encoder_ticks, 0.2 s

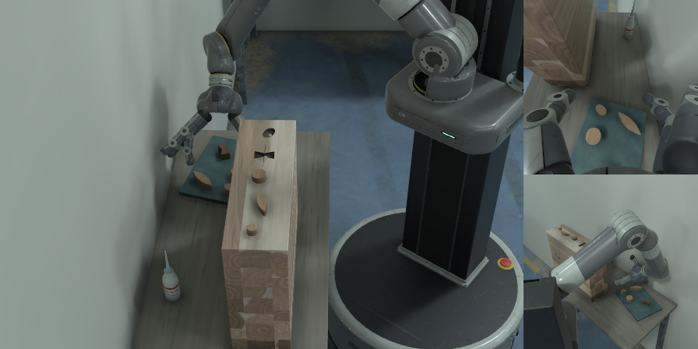R joints 82 49 20 103 26 59 -61, 443 -378 133, 60 43 -68, 57 -82 -1, 118, tips 0 -74 177, 30 124 158, 0 67 178, -30 124 157. Torso joints 719. Base. Camera 1491 729 1444, -55 -50 -67, -65 76 -4
2983,2604,2275,3220,2347,2718,1357,118,0,-74,177,30,124,158,0,67,178,-30,124,157,719,0,0,2048

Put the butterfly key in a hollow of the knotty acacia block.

2981,2564,2252,3261,2391,2656,1399,102,0,-67,176,30,125,157,0,55,178,-30,124,157,719,0,0,2048
